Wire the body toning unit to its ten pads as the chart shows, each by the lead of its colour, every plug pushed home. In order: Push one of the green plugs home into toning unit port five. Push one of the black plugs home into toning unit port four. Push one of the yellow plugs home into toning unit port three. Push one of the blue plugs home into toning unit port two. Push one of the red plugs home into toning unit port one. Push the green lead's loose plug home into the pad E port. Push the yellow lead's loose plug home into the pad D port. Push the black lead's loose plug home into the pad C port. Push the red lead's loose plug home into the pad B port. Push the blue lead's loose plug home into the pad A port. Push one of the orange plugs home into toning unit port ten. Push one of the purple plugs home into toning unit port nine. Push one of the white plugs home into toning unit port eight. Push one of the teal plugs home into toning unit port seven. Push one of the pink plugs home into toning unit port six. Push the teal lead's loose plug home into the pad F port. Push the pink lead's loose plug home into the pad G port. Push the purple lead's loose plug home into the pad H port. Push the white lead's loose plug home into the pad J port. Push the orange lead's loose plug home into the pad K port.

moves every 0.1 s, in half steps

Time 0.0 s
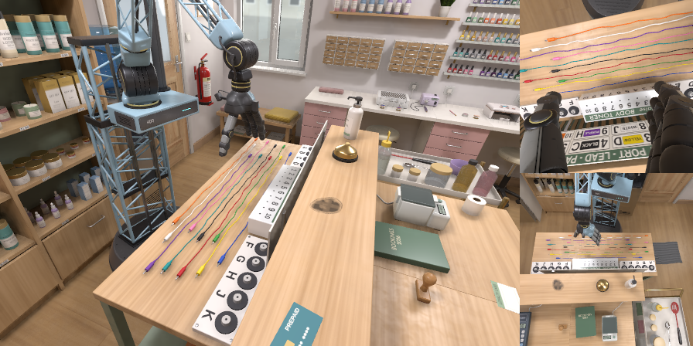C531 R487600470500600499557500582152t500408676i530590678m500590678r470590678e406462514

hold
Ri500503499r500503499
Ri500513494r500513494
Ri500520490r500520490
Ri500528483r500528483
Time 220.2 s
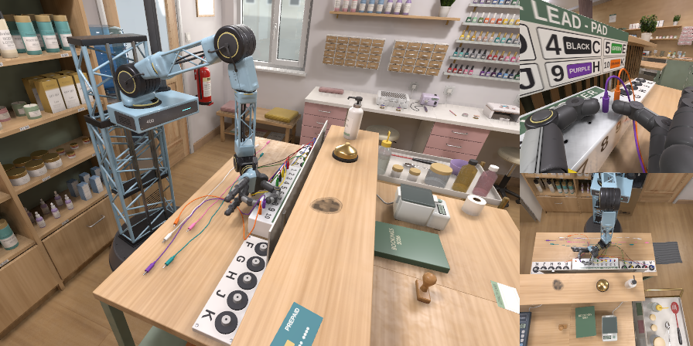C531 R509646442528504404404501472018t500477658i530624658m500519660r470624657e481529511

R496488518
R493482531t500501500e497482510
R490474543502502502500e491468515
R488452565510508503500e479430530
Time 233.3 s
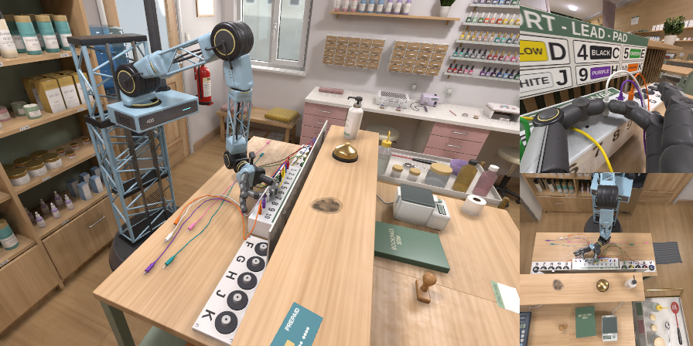C531 R512643450547503412412500453003t500486658i530595676m500513661r470595676e478526509

hold
hold
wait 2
R498508502
R498512502
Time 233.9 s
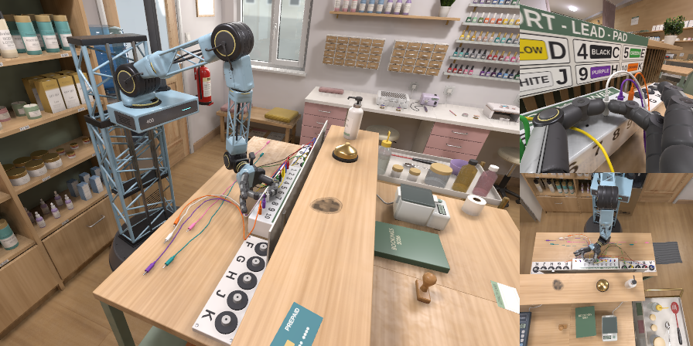C531 R512644450547502412412500453003t500486658i530595676m500513661r470595676e479527509

R498516502
R498520502500500502500
R498522502
R498522502e503518494
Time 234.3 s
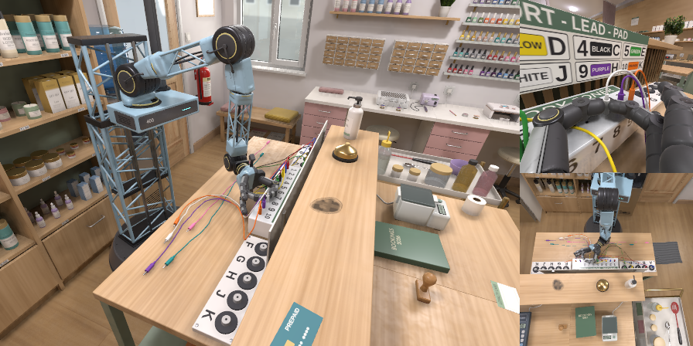C531 R513645450547502412412500453003t500486658i530595676m500513661r470595676e480529509

R498520504e501516492
R498520504
hold
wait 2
R498506504t500514491i500502499m500476484r500503498
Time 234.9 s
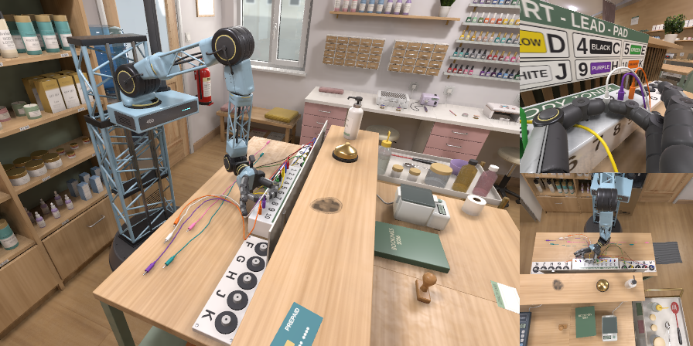C531 R513646450547502412412500453003t500486658i530595676m500513661r470595676e479530508

R498498504t500506495i500514492m500487491r500514492
Rt500497499i500519489m500501497r500524485
Rt500493500i500524483m500506499r500521487
R498498502t500493500i500516489m500507499r500514490
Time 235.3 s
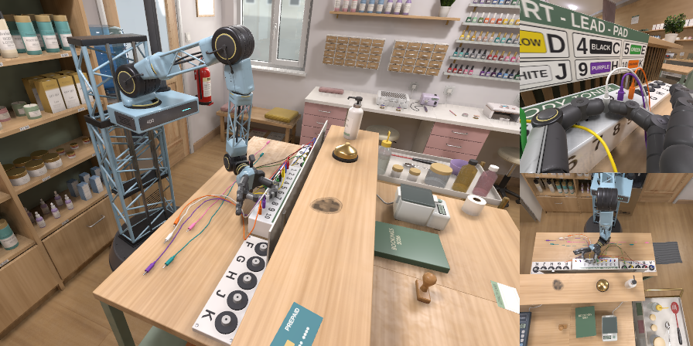C531 R512646450547503412412500453005t500485658i530610668m500513659r470612666e479529508

R500498500t500493500i500511491m500506501r500509493
Rm500502501
hold
hold
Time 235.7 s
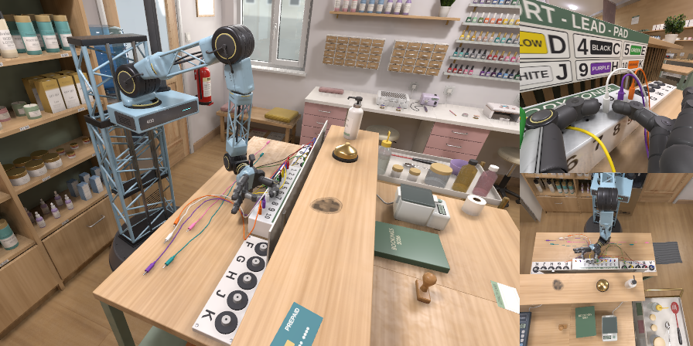C531 R512646451547503412412500453018t500477657i530624657m500519660r470625657e479529508

R500490502
R498478504t500500501
R495464509
R493450513502502500500t500501501e479448508
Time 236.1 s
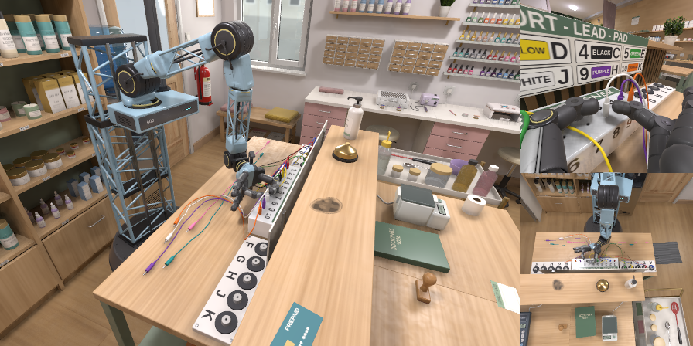C531 R512642452547503412412500453019t500477658i530625657m500519660r470625657e478525510

R487430527506504501500e465418517
R480414542510508503500t500502500e445394513
R477410554513508507500e423388493
R475412559515510507500e407394471
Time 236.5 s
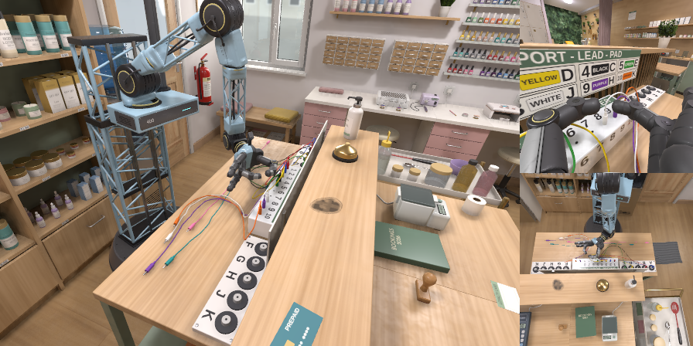C531 R508626460543510410410500457017t500479658i530625657m500519660r470625657e467505511

R474414561517510506500e407398489
R477422574523512506500e416396526
R480430588527514506500m500499500e421396556
R483444602535518505500t500501499i500499501m500497499e424404565
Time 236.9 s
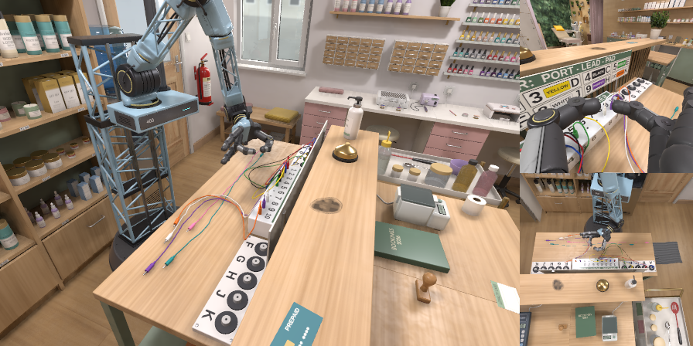C531 R503610475535525410407502464016t500479658i530625657m500519660r470625657e449484515

R487462616541522506500i500500501m500499500e428418565
R492480623547524506500t500501500e439436554
R498498625549524503500e452454541
R501510618550524501500e464470525
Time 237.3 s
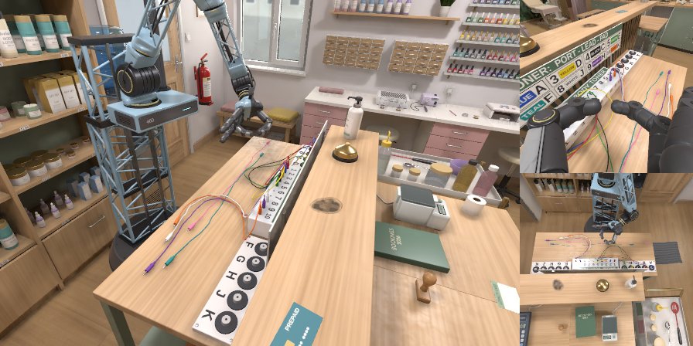C531 R500606500520552417402508481014t500480658i530624658m500517660r470625657e437470526

R503518618551524503500i500501499e475482512
R503520616551522503500e482490502
R503522616550522501500e489496493
R503522616550524501500i500502498e495502484
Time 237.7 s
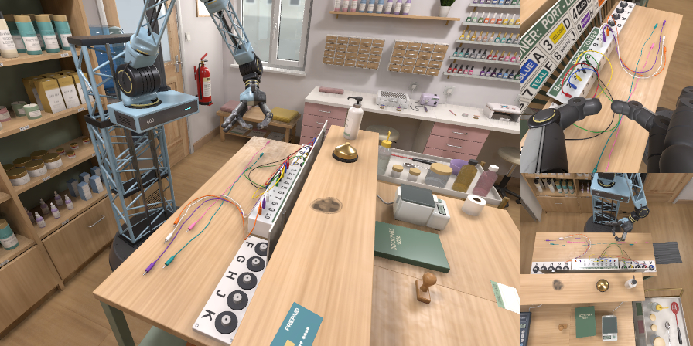C531 R500610524508577437401510500014t500480658i530623658m500517660r470625657e433468528

R503522616550524501500e500506476
R503524614550522501500
R503526612550522501500
R505536612550522501500
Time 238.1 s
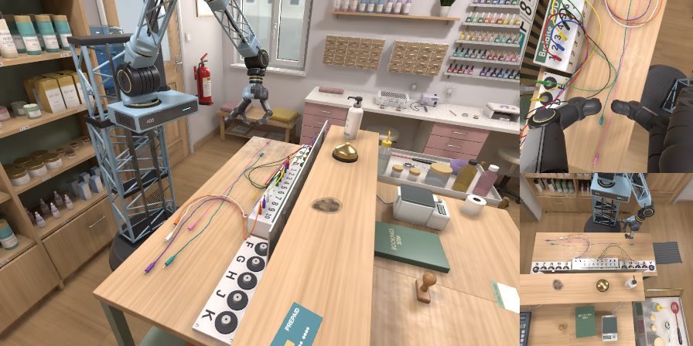C531 R499615549499594465402506519014t500480658i530623659m500517660r470625657e435470523

R510548610550522501500
R517568593544520502500
R523584572536516501500
R529596548526510500500
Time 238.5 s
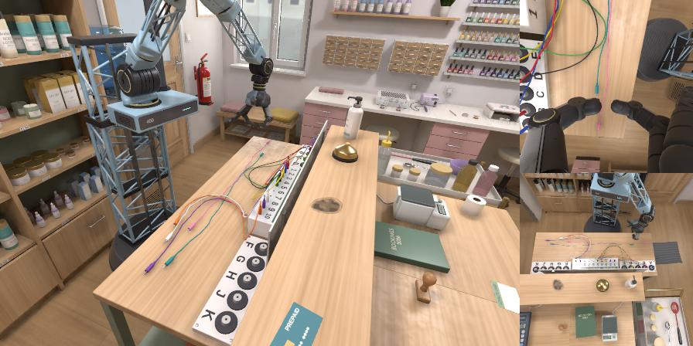C531 R502628568495600493406498533014t500480658i530623659m500517660r470625657e445480515

R533602527518506500500
R531596511
R528588501
R522570498
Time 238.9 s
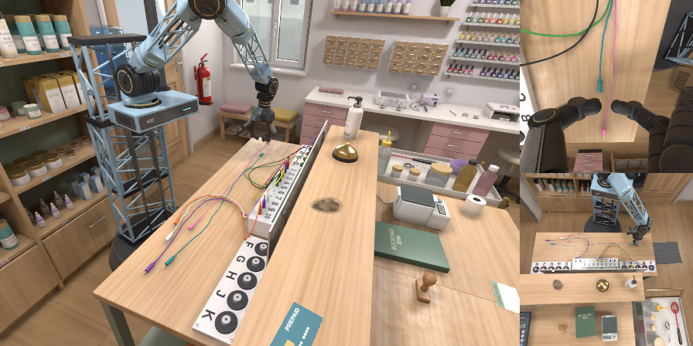C531 R508648572494600501407494535014t500480658i530623659m500517660r470625657e460495513

R518552498
R510528497
hold
hold
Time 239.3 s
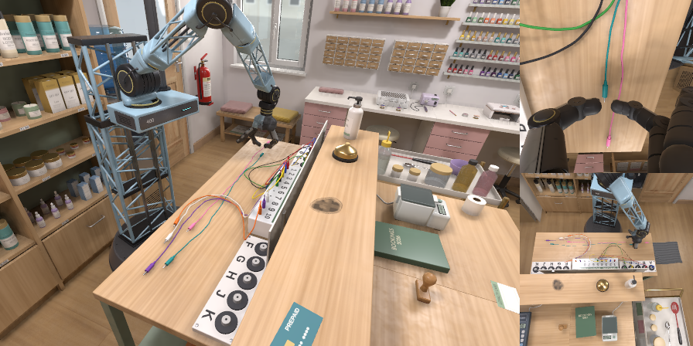C531 R511655572495600502407495535014t500480658i530623659m500517660r470625657e464500513

R500500498
hold
hold
hold
R497516494500502500500
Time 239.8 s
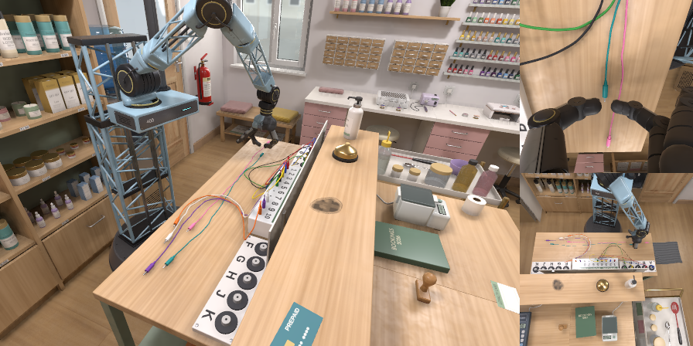C531 R511655572495600502407495535014t500480658i530623659m500517660r470625657e464499513

R493534491e511520493
R493544489500502500500
R495542490
R498532496
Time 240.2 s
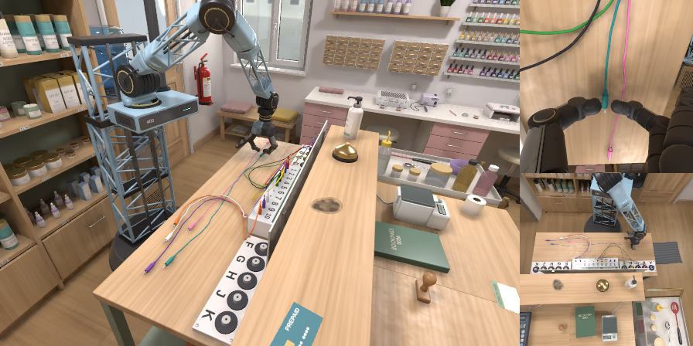C531 R510662570495600502407495536014t500480658i530623659m500517660r470625657e467504513

R498522498500502500500
R500510500
hold
hold
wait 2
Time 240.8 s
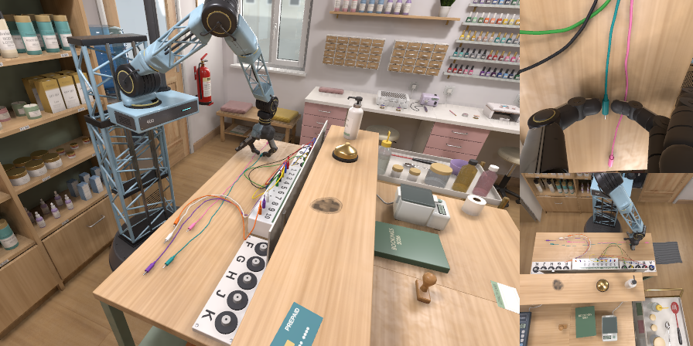C531 R510666570495600502407495537014t500480658i530623659m500517660r470625657e469506513

R500502500
R500508500
R500510500
hold
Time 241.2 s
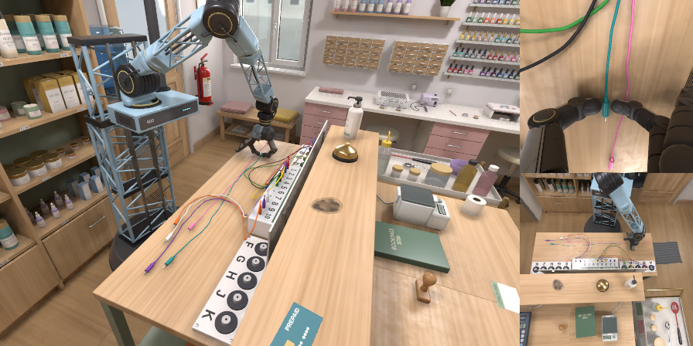C531 R510667570495600502407495537014t500480658i530623659m500517660r470625657e469507513

R500502500
hold
Rt500504500i500502498m500496500
Rt500505500m500495500
Rm500495500
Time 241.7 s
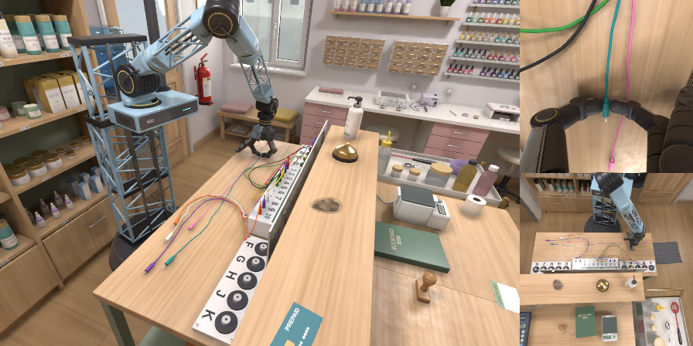C531 R510667570495600502407495537008t500483658i530622659m500514660r470625657e470507513

Rt500504500m500495500
Rt500500499m500497498
R498502500t500501498i500500499m500495496r500497502
Rt500503498i500499501m500494496r500495504
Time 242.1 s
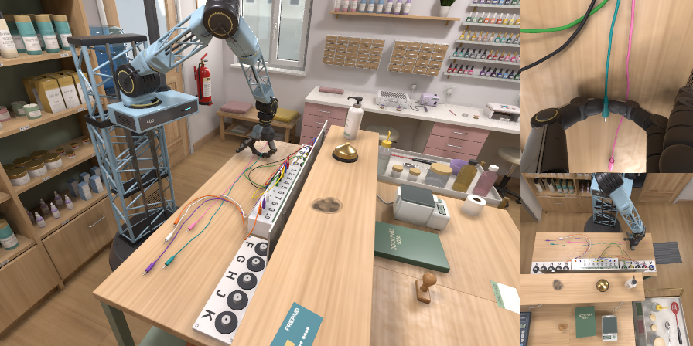C531 R510667570495600502407495537006t500483658i530620661m500512660r470622659e470507513

Ri500498501m500495498r500494505
Rr500493505
Ri500499500r500494505
Ri500495504r500495503
